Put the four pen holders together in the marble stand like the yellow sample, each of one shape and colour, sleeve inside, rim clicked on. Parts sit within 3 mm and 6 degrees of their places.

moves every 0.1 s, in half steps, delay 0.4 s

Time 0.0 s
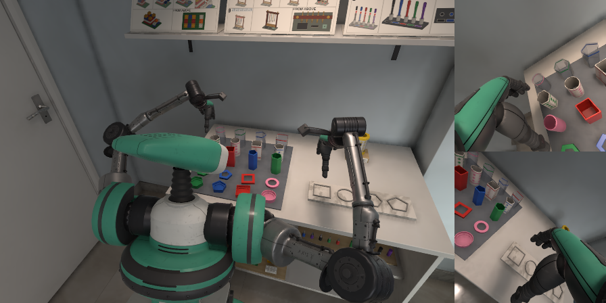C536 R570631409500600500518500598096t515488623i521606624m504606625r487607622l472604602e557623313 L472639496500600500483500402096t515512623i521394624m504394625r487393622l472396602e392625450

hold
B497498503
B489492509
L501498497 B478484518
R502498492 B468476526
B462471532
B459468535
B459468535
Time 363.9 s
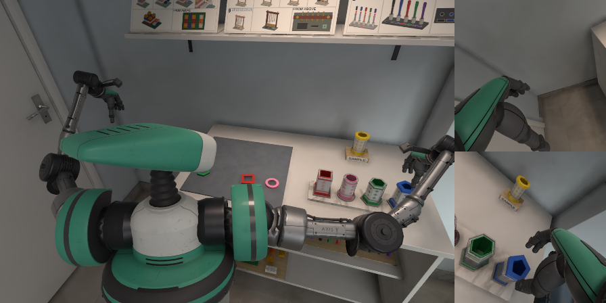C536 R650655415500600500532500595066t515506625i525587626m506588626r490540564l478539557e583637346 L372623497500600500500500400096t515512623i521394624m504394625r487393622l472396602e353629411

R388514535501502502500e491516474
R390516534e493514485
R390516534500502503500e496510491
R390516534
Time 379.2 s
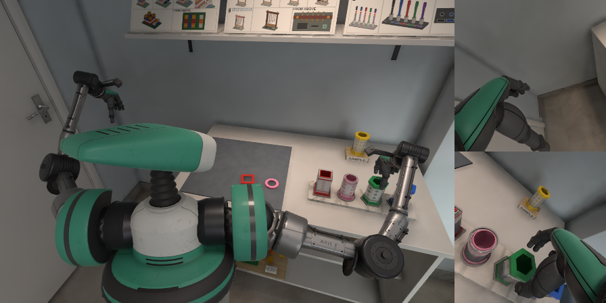C536 R630662421500600500532500595067t515505624i523588625m506588625r490540566l478539559e579644335 L372623497500600500500500400096t515512623i521394624m504394625r487393622l472396602e353629411

Rt500512500i500488500m500488500
Rt500510500i500489500m500489500
Rt500508500i500495500m500495500
Rt500502500i500496500m500496500
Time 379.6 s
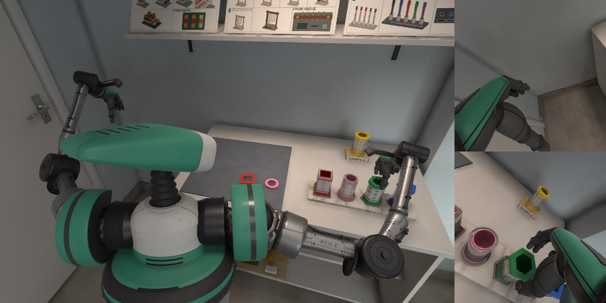C536 R631662421500600500532500595057t515510624i523582625m506583625r490540566l478539559e579644335 L372623497500600500500500400096t515512623i521394624m504394625r487393622l472396602e353629411

Rt500503500
Rt500502499i500497499m500497499l501500500
Rt500501500i500499500m500499500
Rt500503500i500498500m500498500
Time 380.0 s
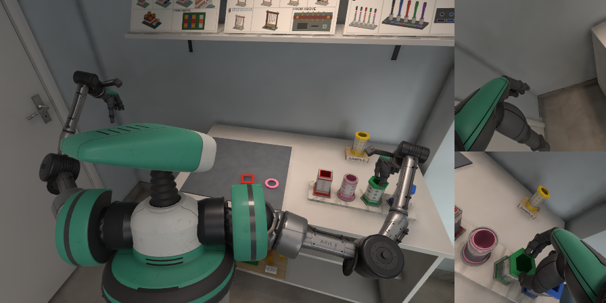C536 R631662421500600500532500595034t515522624i523571625m506571625r490540566l478539559e579644335 L372623497500600500500500400096t515512623i521394624m504394625r487393622l472396602e353629411

Rt501508499i500496500m500496499r500500498l500500498
Rt500503500i500497500m500496500r500500501l500500501
Rt500504500i500496500m500496500r500500501
Ri500496501m500497501r500500501
Rt500503500i500496500m500496500
Rt500503500i500495500m500495500
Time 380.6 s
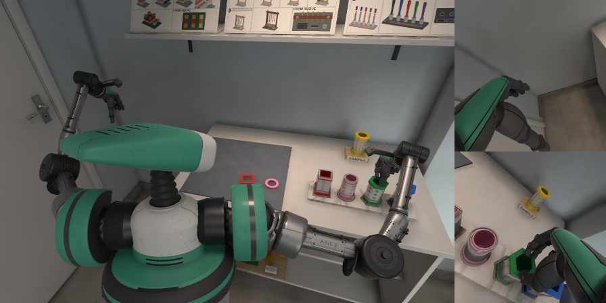C536 R631662421500600500532500595026t515526624i523567625m506568625r490540565l479539559e579644335 L372623497500600500500500400096t515512623i521394624m504394625r487393622l472396602e353629411

Rt500504500i500494500m500495500
Rm500495500
Rt500503500i500494500m500495500
Rt500504500i500494499m500495500
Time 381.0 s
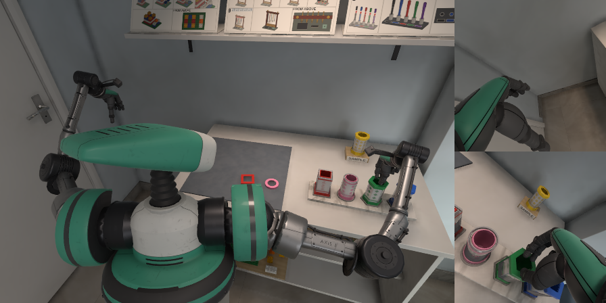C536 R631662421500600500532500595018t515530624i523562626m506563625r490540566l479539560e579644335 L372623497500600500500500400096t515512623i521394624m504394625r487393622l472396602e353629411

Ri500494499m500495500
Rt499504500i500496500m500495500
Rt499504500
Rt500504500
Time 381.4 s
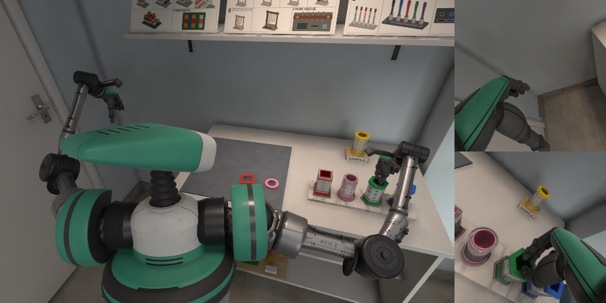C536 R631662421500600500532500595008t516534624i524556626m506557625r490540566l479539560e579644335 L372623497500600500500500400096t515512623i521394624m504394625r487393622l472396602e353629411

Rt500504500
Rt500502499i500498499m500499499
Rt501508497i499495498m500495498r500500498l500500498
Rt502514494i498493496m499493496r500500497l500500497
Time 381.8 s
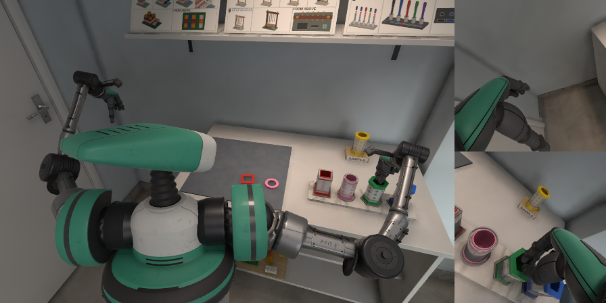C536 R631662421500600500532500595000t515538624i524551626m506551625r490540566l479539560e579644335 L372623497500600500500500400096t515512623i521394624m504394625r487393622l472396602e353629411

Rt501507498i499497499m500497499r500500497l501500497
R499504498t500502500i499499500m500499500r500500497l501500497
R499510498500498500500r500500497
R499514498m500499499l500500498
R499516498r500501498l500501499
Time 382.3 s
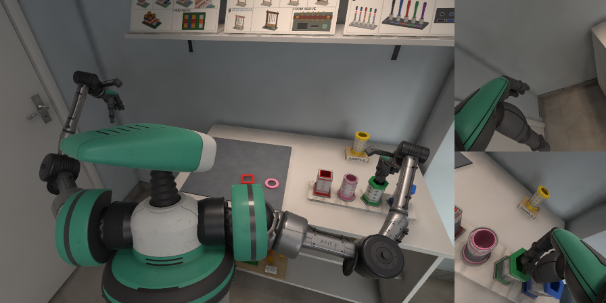C536 R631662421500600500532500595000t515542624i524549625m506549625r490540564l479539558e579644335 L372623497500600500500500400096t515512623i521394624m504394625r487393622l472396602e353629411

R500520497
R499520496t501504499r500501500e496512495
R499520496
R502524496t501507497i499496498m500497498
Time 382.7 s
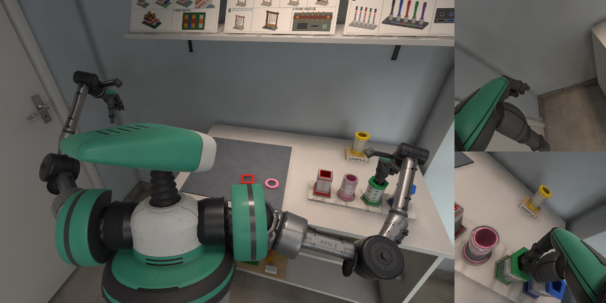C536 R630664420500600500531500595000t515541624i523550626m506550625r490540561l479540555e579644334 L372623497500600500500500400096t515512623i521394624m504394625r487393622l472396602e353629411

R504526495t501510496i498493497m499495498r499501499l500500499
R504530495t501511496r499501498l500500498
R505530496r500501497
R506530495t501509496m500497498l500501498
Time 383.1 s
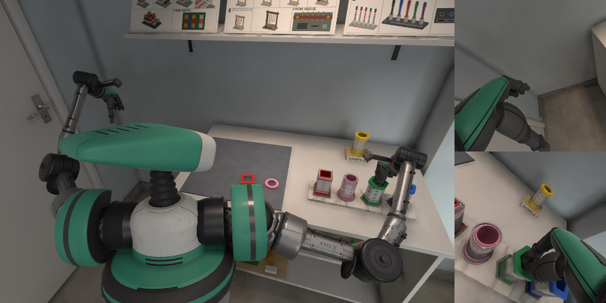C536 R630667420500600500531499595000t515543624i523550626m506549624r491541560l479541555e579646333 L372623497500600500500500400096t515512623i521394624m504394625r487393622l472396602e353629411

hold
Rr499501498l500501498
R505528494
hold
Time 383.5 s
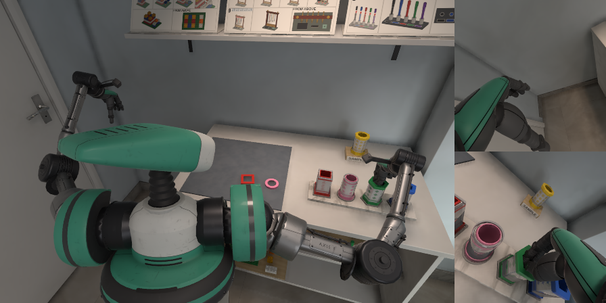C536 R630668420501600501531499595000t515545623i523551626m505547624r490542559l479541553e578646333 L372623497500600500500500400096t515512623i521394624m504394625r487393622l472396602e353629411

hold
R505532494
R505538494
R505540494
R508542494
R508542494
hold
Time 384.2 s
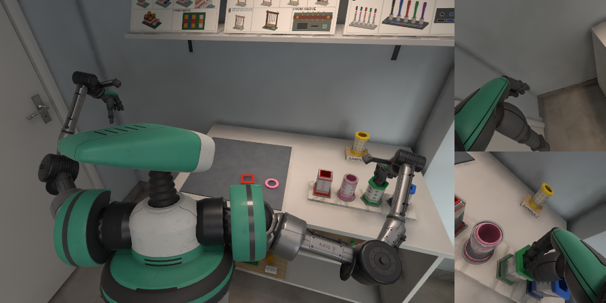C536 R630668420501600502531498595000t516546623i523551626m506547624r489543556l478542551e578646332 L372623497500600500500500400096t515512623i521394624m504394625r487393622l472396602e353629411

hold
R507544492
R507546492
R507548492
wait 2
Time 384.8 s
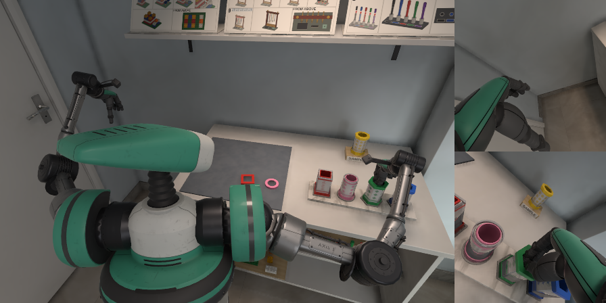C536 R630668420501600502531497595000t516546622i523551626m506547624r489543556l478542551e578646332 L371623497500600500500500400096t515512623i521394624m504394625r487393622l472396602e353629411

R508508504498500501500
hold
L507498502
hold
hold
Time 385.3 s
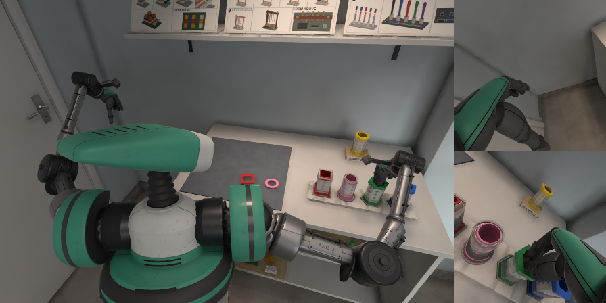C536 R630668420502600503531497595000t516546622i523551626m506547624r489543556l478542551e578646332 L371623497500600500500500400096t515512623i521394624m504394625r487393622l472396602e353629411

hold
R502508496497500502500
R501504492494500502500t501510496i498491496
R501500492494500502500
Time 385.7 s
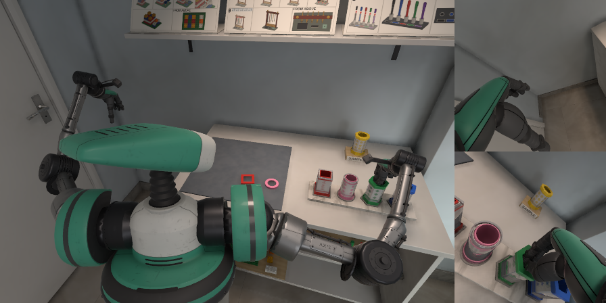C536 R631668421501600503531497595000t516546622i523551626m506547624r489543556l478542551e578646332 L372623497500600500500500400096t515512623i521394624m504394625r487393622l472396602e353629411

R502496496m500496497
R502484499
R501474502i497492497
R500472503m499495498
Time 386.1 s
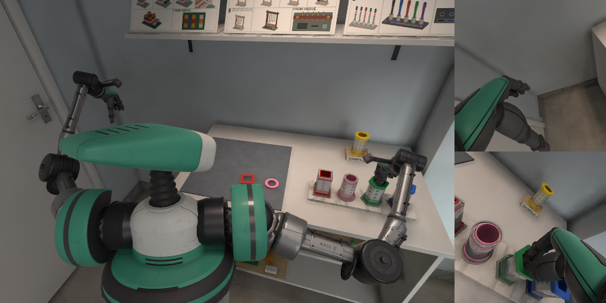C536 R630668420501600501531499595000t516546622i524551626m506547624r489543556l478542551e578646332 L372623497500600500500500400096t515512623i521394624m504394625r487393622l472396602e353629411

R500480503
R501490502
hold
Rm500495497
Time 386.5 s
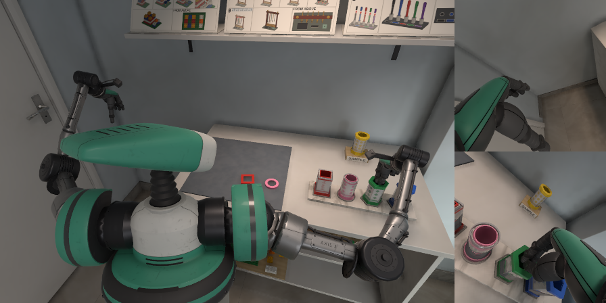C536 R631664420500600500531500595000t516545623i524551626m507548624r489543556l478542551e579644333 L372623497500600500500500400096t515512623i521394624m504394625r487393622l472396602e353629411

hold
R498498501t501510496m500496497
R498494501t500498499i500503500m500507501r500500502l500499501
R497486500t499475502i504524502m500526503r500499504l501499503
R493474500t499460501i502533501m500537502r500499506l501497506
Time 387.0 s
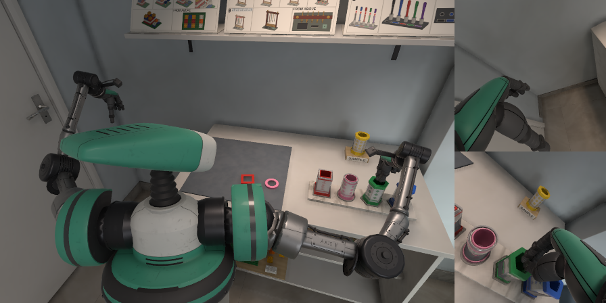C536 R631662420500600500531500595000t516545623i524551626m506548624r489543556l478542551e579643334 L372623497500600500500500400096t515512623i521394624m504394625r487393622l472396602e353629411

R482468506t499462501m499535501l501498507 L500500500
R451474515i498520498m499521499e499504498
R419486526t500507499i498494498m499493499r500500502e496510491
R399498532t500508500i498495498m500492499r500500502e495508486
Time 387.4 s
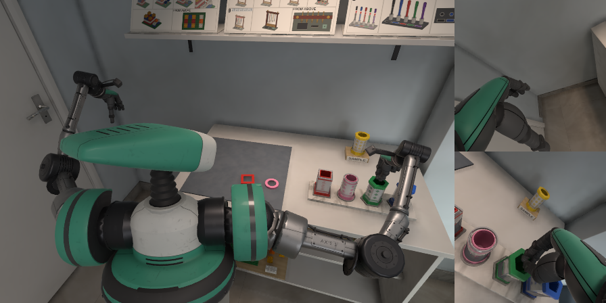C536 R631661420500600500531500595000t516541623i524557626m507555625r490542558l478541552e580643335 L372623497500600500500500400096t515512623i521394624m504394625r487393622l472396602e353629411

R390506534t500502500i499500499m501498499l500500501e497504492
R387512534t500492500i500509499m501508499r500500502e498502494
R387514536i500508500e501500504
R387514536r500499501
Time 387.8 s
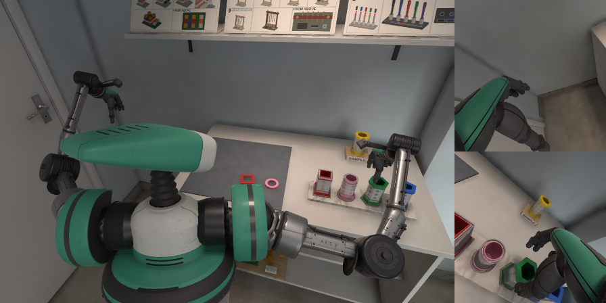C536 R621656424500600500531500595065t515506624i525586626m506587626r490541563l479539559e579644335 L372623497500600500500500400096t515512623i521394624m504394625r487393622l472396602e353629411

R388512535
R388512535500500503500r500499501
R388512535e511482537
R388512535e511484544
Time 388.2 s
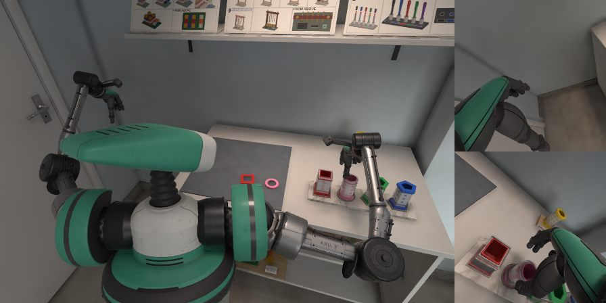C536 R598658432501600500531500595065t515507624i524587625m507587625r490541565l478539560e579644333 L372623497500600500500500400096t515512623i521394624m504394625r487393622l472396602e353629411

R388512535e511478557
R388510535e510470566
R390516534
R400526531500502500500
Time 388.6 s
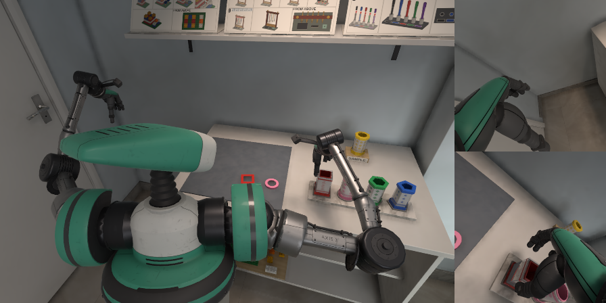C536 R575660440500600500531500595068t515505624i524588625m507588625r490540566l478539560e581641338 L372623497500600500500500400096t515512623i521394624m504394625r487393622l472396602e353629411

R415542527
R444564515
R472582506
R492576499500500503500
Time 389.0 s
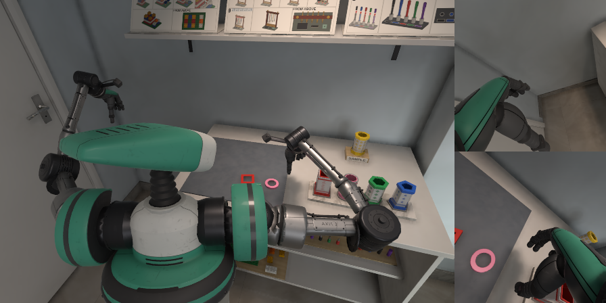C536 R552663448500600500531500595068t515505624i524588625m507588625r490540566l478539560e583635351 L372623497500600500500500400096t515512623i521394624m504394625r487393622l472396602e353629411

R499554498
R500528500
hold
hold
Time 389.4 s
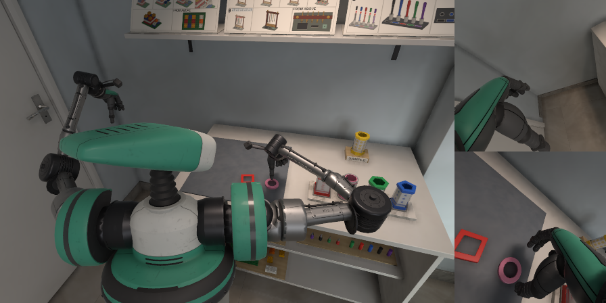C536 R539675452501600499532500595068t515505624i524588625m507588625r490540566l478539560e583632361 L372623497500600500500500400096t515512623i521394624m504394625r487393622l472396602e353629411

hold
hold
R500514497
R498528494
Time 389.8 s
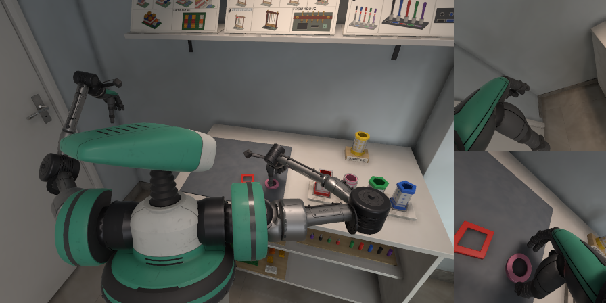C536 R539683452500600499532501595068t515505624i524588625m507588625r490540566l478539560e583632361 L372623497500600500500500400096t515512623i521394624m504394625r487393622l472396602e353629411

R496534495
R499530498
R500520500
hold
Rm500501501
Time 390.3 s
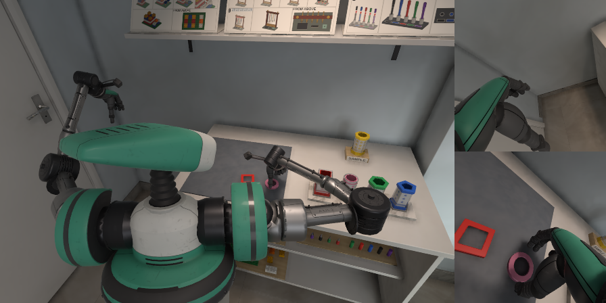C536 R539686451500600499532501595068t515505624i524588625m507588625r490540566l478539560e583633361 L372623497500600500500500400096t515512623i521394624m504394625r487393622l472396602e353629411

Rt500504500i500496500m500497501
Rt500506500i500494500m500495500
Rt500506500m500495500
Rt500506500i500495500m500495500
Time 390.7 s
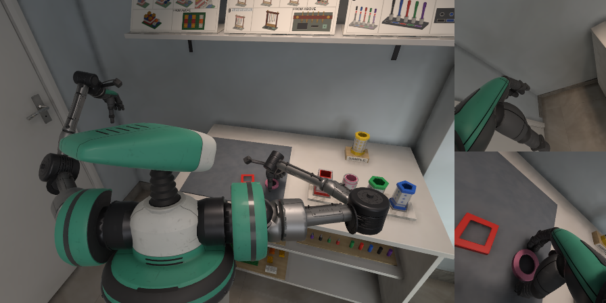C536 R538690451500600500532500595067t515505624i524588625m507588625r490540566l478539560e583633361 L372623497500600500500500400096t515512623i521394624m504394625r487393622l472396602e353629411

Rt500505500i500495500m500495500
Rt500505500i500495500
Rt500499500i500499500m500495500
Rm500495500
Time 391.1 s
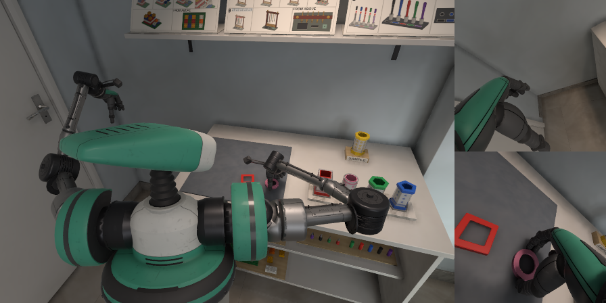C536 R538690452500600500532500595059t515510624i524583625m507585625r490540566l478539560e583633361 L372623497500600500500500400096t515512623i521394624m504394625r487393622l472396602e353629411

hold
Ri500501500m500495500
Rm500499500
Rt500508500i500497500m499498500r500500499l501500499
Rt500515499i499493500m499495499r500500497l501500497
Rt501519498i499490499m499492499
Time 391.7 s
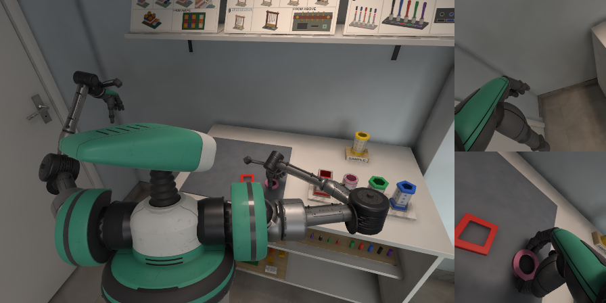C536 R538690451500600500532500595056t515510624i524581625m507581625r490540566l478539560e583633361 L372623497500600500500500400096t515512623i521394624m504394625r487393622l472396602e353629411

Rr500500497
Rt501517498i499489499m500490498r500500497l501501497
hold
R502492499500500500500r500500497
R503480498i499490499r500501497l500500498
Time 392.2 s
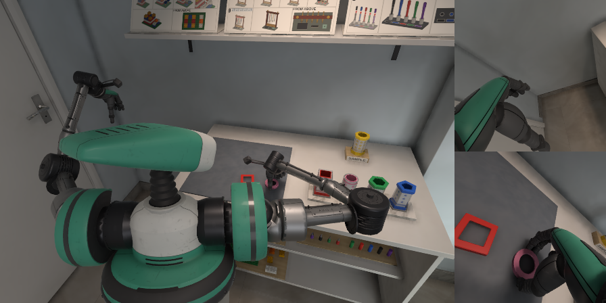C536 R538690451500600500532500595053t515513624i524581625m506581625r490540564l479539557e583633361 L372623497500600500500500400096t515512623i521394624m504394625r487393622l472396602e353629411

R503462498
R504450499t500518498i499491499r500501497l500500498
R504442499
R506440498
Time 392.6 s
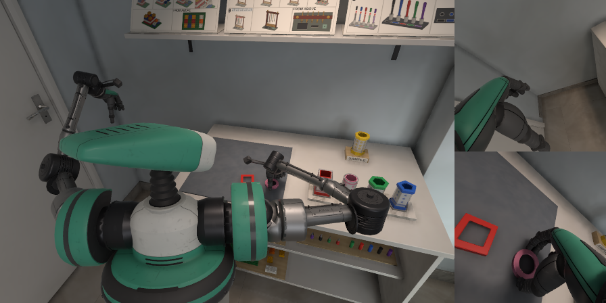C536 R539689451500600500532500595052t515513624i524580625m506580625r490540561l479540555e583633361 L372623497500600500500500400096t515512623i521394624m504394625r487393622l472396602e353629411

R506440498r500501499l500501499
R509444498
R521452494
R537460489r500501499l500501499e499510473
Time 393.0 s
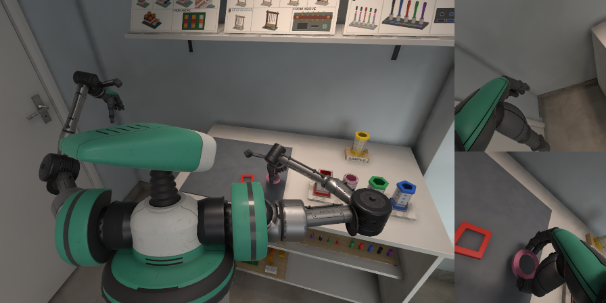C536 R539680451500600500532500595052t515512624i524580625m506580625r490541558l479540552e583633359 L372623497500600500500500400096t515512623i521394624m504394625r487393622l472396602e353629411

R553468484e500518460
R562478483e498520454
R567482482e496520452
R568484481e496522455
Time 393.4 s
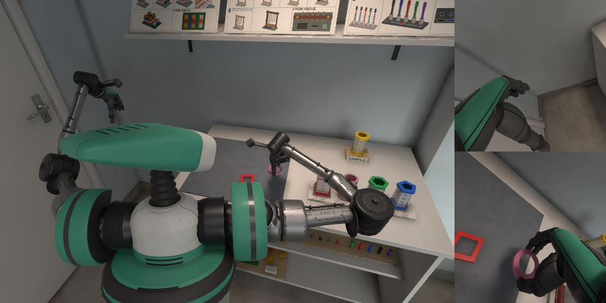C536 R542669450500600500532500595052t514512624i524580625m506580625r490542557l478541551e583632358 L372623497500600500500500400096t515512623i521394624m504394625r487393622l472396602e353629411

R570488479
R571490481
R571488481
R570488479
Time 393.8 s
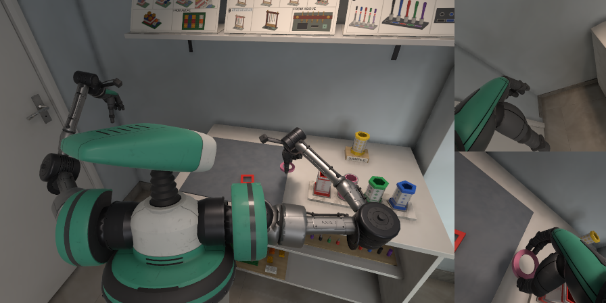C536 R554663447500600500532500595052t514513624i524580625m506580625r490543556l478542551e583636349 L372623497500600500500500400096t515512623i521394624m504394625r487393622l472396602e353629411

R570488479
R570488479e493516478
R570490479e494516482
R570490479e495514486
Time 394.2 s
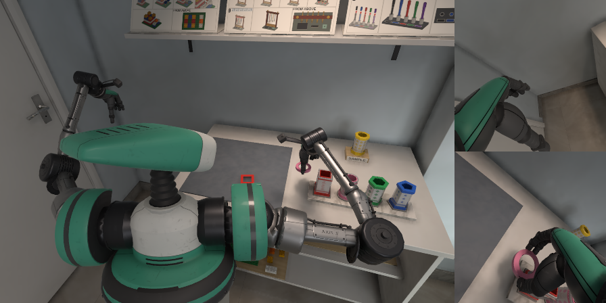C536 R568661442499600500532500595052t514513624i524580625m506580625r490543556l478542551e582639341 L372623497500600500500500400096t515512623i521394624m504394625r487393622l472396602e353629411

R570490479
R569488482
R568490481500500497500
R568496481
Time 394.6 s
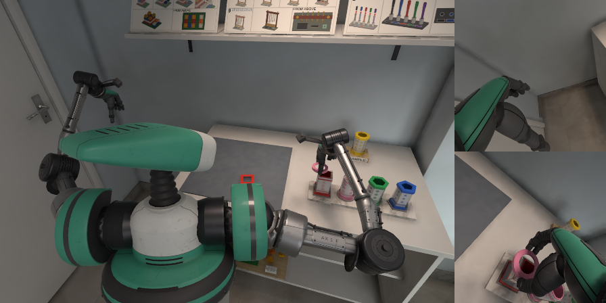C536 R583659438499600500532500595052t514513624i524580625m506580625r490543556l478542551e580642336 L372623497500600500500500400096t515512623i521394624m504394625r487393622l472396602e353629411

R564506481
R553514484
R534518489e498508497
R516520495e498508497
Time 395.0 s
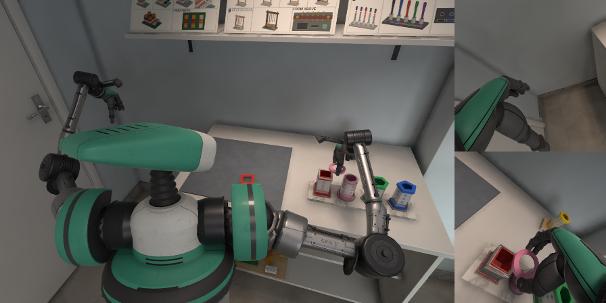C536 R597657433500600500532500595052t514513624i524580625m506580625r490543556l478542551e579643334 L372623497500600500500500400096t515512623i521394624m504394625r487393622l472396602e353629411

R504514499e499504498
Rt502518498m501492499e499504498
R499500498
hold
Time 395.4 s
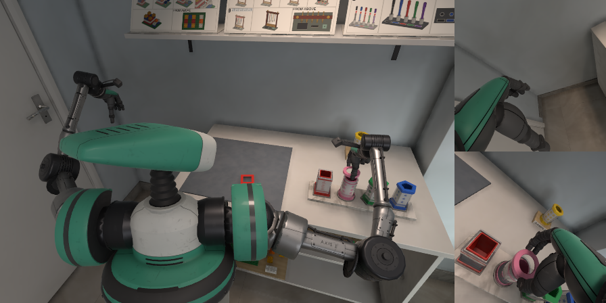C536 R608659430500600500532500595052t514513624i524580625m506580625r490543556l478542551e579644333 L372623497500600500500500400096t515512623i521394624m504394625r487393622l472396602e353629411

hold
R499502498501500502500
R498504497503500500500
R499508496
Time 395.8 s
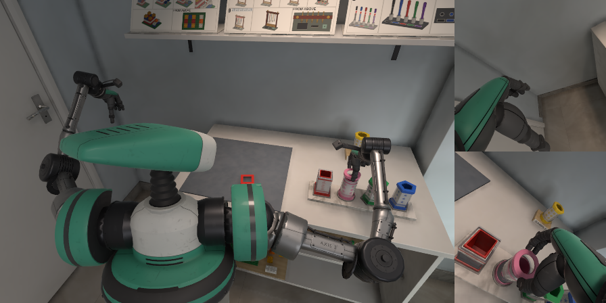C536 R609661430500600500532500595052t515513624i524580625m506580625r490543556l478542551e579645333 L372623497500600500500500400096t515512623i521394624m504394625r487393622l472396602e353629411

R500512497
R499514498
R500512500
R500508500
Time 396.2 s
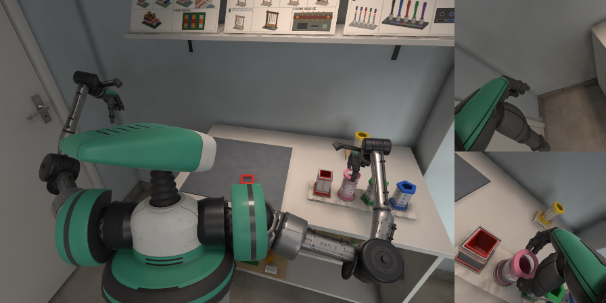C536 R609662429500600501532499595052t515513624i524580625m507580625r490543556l478542551e578645332 L372623497500600500500500400096t515512623i521394624m504394625r487393622l472396602e353629411

R500506500t501514499i499493500m500494499
Rt500505500i500498500m500498500
Rt500499500i500501500m500501500
Rt500499500i500501500m500501500
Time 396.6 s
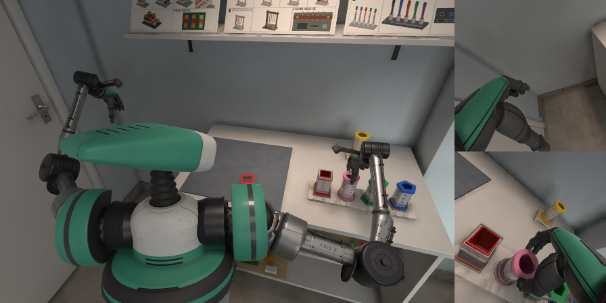C536 R609664429500600501532499595052t515513624i524580625m507580625r490543556l478542551e578646331 L372623497500600500500500400096t515512623i521394624m504394625r487393622l472396602e353629411

Rt500498500i500502500m500502500
Rt500498500i500502500m500502500
Rt500495500i500505500m500506500r500499501l500499501
Ri500505500m500505500r500497503
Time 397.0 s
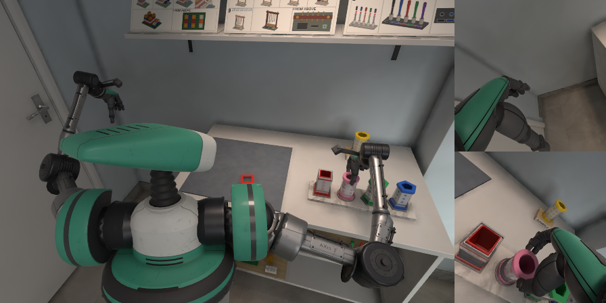C536 R609665429500600501532499595054t515512625i524581626m507581626r490543556l478542551e578646331 L372623497500600500500500400096t515512623i521394624m504394625r487393622l472396602e353629411

Rt500497500r500498506l500499504
Rm500501500l501499503
Rl501499506
R500490500r500500502
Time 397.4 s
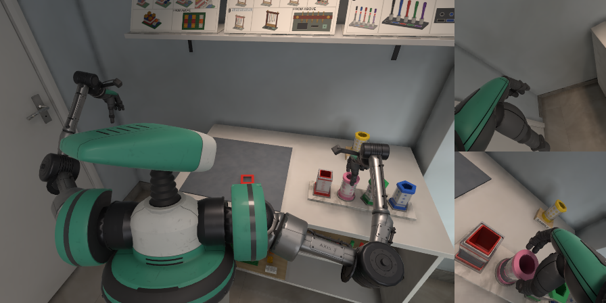C536 R609665429500600501532499595060t515509625i524584626m507584626r490542556l478541551e578646331 L372623497500600500500500400096t515512623i521394624m504394625r487393622l472396602e353629411

R499482498r500500502l500499504
R499480496r500500502l500500502
R500486493497502500500r500500502
R501494494r500500502
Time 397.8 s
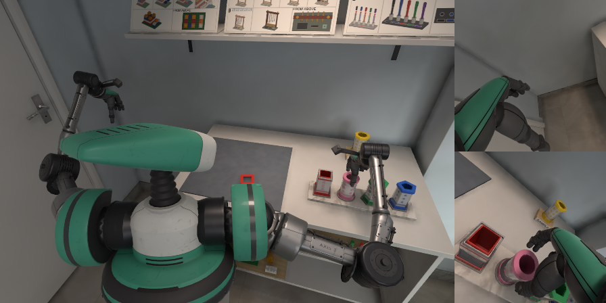C536 R609665429500600501532499595066t514506625i524587626m507587626r490540562l479540555e578646331 L372623497500600500500500400096t515512623i521394624m504394625r487393622l472396602e353629411

hold
hold
Rt501504500i499495500m500494500
Rt501510500i499489500m500489500
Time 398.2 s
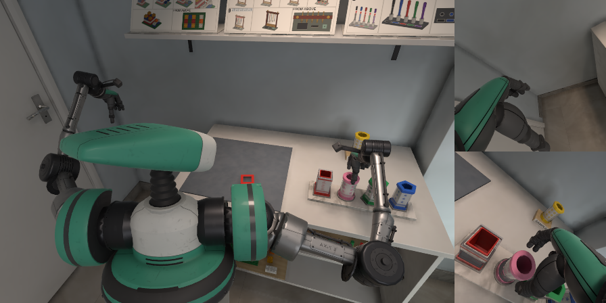C536 R608662428500600500532500595066t514506625i524587626m507587626r490540564l478539559e578645331 L372623497500600500500500400096t515512623i521394624m504394625r487393622l472396602e353629411

Rt500511500i500489500m500488500
Rt500511500i500488500m500488500
Rt500510500i500495500m500494500
Rt500508500i500494500m500495500
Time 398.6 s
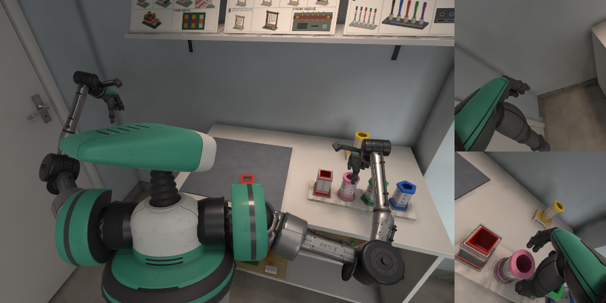C536 R609662428500600500533500595062t515507625i524585626m507585626r490540566l479539559e578645331 L372623497500600500500500400096t515512623i521394624m504394625r487393622l472396602e353629411

Rt500503500
hold
Rt500506499i500496499m500496499r500500499
Rt500501500i500499500m500499500r500500501
